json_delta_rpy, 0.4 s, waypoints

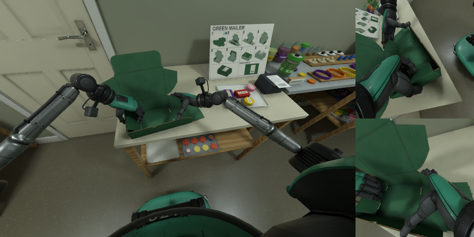R 513 -71 55, -15 81 -56, 98 6 -17, 96, tips 16 -37 106, 21 132 105, 4 131 108, -12 131 104, -31 125 83. L 478 113 51, -1 11 -99, -13 98 11, 43, tips 15 -18 124, 20 -75 125, 4 -76 125, -12 -76 122, -27 -78 109. Base. Head -11 45. Camera 137 -16 476, 59 -14 -79, -19 -98 3

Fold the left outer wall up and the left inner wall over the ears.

{"right": {"position": {"x": -0.5, "y": 0.2, "z": -3.9}, "rotation": {"roll": 0.1, "pitch": -1.4, "yaw": -0.1}, "thumb": {"thumb_x": -2.5, "thumb_y": 0.6, "thumb_z": -0.4}, "index": {"index_x": 0.0, "index_y": -2.0, "index_z": 1.5}, "middle": {"middle_x": 0.0, "middle_y": 0.0, "middle_z": -0.1}, "ring": {"ring_x": 0.1, "ring_y": -0.1, "ring_z": -0.4}, "little": {"little_x": 0.3, "little_y": 0.1, "little_z": -0.1}}, "left": {"position": {"x": 0.2, "y": -0.1, "z": -1.4}, "rotation": {"roll": 0.0, "pitch": 0.1, "yaw": 0.0}, "grip": 0.41, "thumb": {"thumb_x": 0.5, "thumb_y": -3.0, "thumb_z": -1.0}, "index": {"index_x": -0.1, "index_y": 0.1, "index_z": 0.0}, "middle": {"middle_x": 1.0, "middle_y": 2.0, "middle_z": 0.0}, "little": {"little_x": -0.1, "little_y": -0.1, "little_z": 0.0}}, "base": {"forward": 0.1, "left": 0.0, "turn_left": 0.0}}
